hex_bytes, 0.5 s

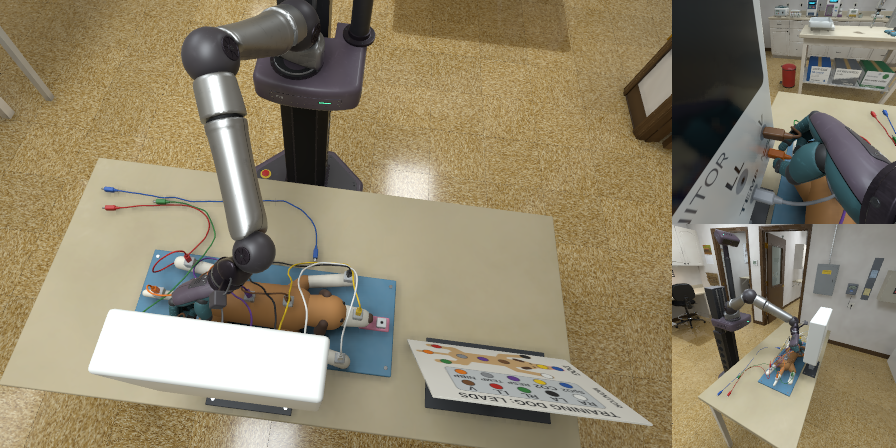R -244 869 176, -11 81 -58, -98 0 19, 4, tips 15 33 124, 16 60 125, 6 44 70, -10 40 61, -22 40 55. Base. Camera 1079, 5 90 44, 100 -5 0

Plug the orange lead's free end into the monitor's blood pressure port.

80880E7C6800800800D857FD7F27FD7EF82A8078028008118008008007FD80B81C800800800
